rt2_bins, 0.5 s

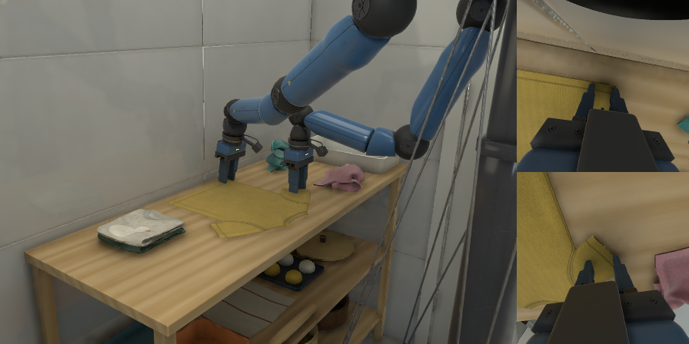R 490 -49 22, 0 0 -100, 18 -98 0, 37. L 700 57 22, 17 3 -99, 18 -98 0, 30. Base. Camera -431 1030 526, 68 -67 -31, -70 -72 2

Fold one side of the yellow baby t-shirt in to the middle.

0 128 128 126 128 128 128 154 128 128 127 128 128 128 173 128 128 128
